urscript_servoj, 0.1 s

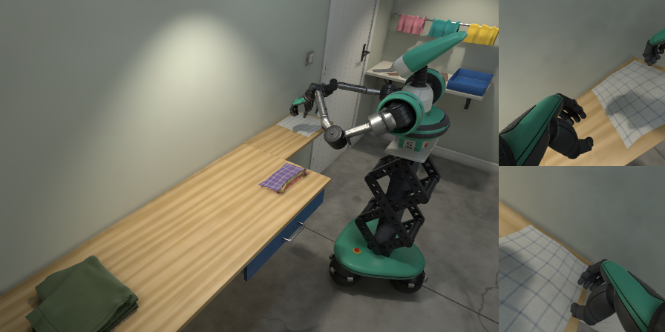R joints 56 33 -49 74 40 -63 33, 650 -204 914, 0 8 -100, 100 -2 0, 36, tips 15 21 124, 21 73 125, 4 72 125, -12 73 121, -27 75 109. L joints 56 23 -43 92 33 -86 38, 588 79 1012, -2 -7 -100, -100 8 2, 36, tips 15 -21 125, 21 -72 125, 4 -73 125, -13 -73 122, -28 -75 109. Torso joints 305. Base. Camera -305 1789 1924, 49 -67 -56, -80 -60 1
servoj([0.9774, 0.5800, -0.8497, 1.2977, 0.7064, -1.0960, 0.5743]) # right
rq_move(158) # right
set_thumb([0.015, 0.021, 0.124]) # right
set_index([0.021, 0.073, 0.125]) # right
set_middle([0.004, 0.072, 0.125]) # right
set_ring([-0.012, 0.073, 0.121]) # right
set_little([-0.027, 0.075, 0.109]) # right
servoj([0.9842, 0.3973, -0.7440, 1.6135, 0.5706, -1.5012, 0.6695]) # left
rq_move(158) # left
set_thumb([0.015, -0.021, 0.125]) # left
set_index([0.021, -0.072, 0.125]) # left
set_middle([0.004, -0.073, 0.125]) # left
set_ring([-0.013, -0.073, 0.122]) # left
set_little([-0.028, -0.075, 0.109]) # left
set_torso([0.305])
set_base([0.000, 0.000, 0.0000])

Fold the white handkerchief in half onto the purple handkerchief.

set_index([0.021, 0.072, 0.126]) # right
servoj([0.9978, 0.3140, -0.7822, 1.4651, 0.5306, -1.3961, 0.6475]) # left
rq_move(157) # left
set_little([-0.028, -0.074, 0.109]) # left
set_base([0.000, 0.000, 0.0002])
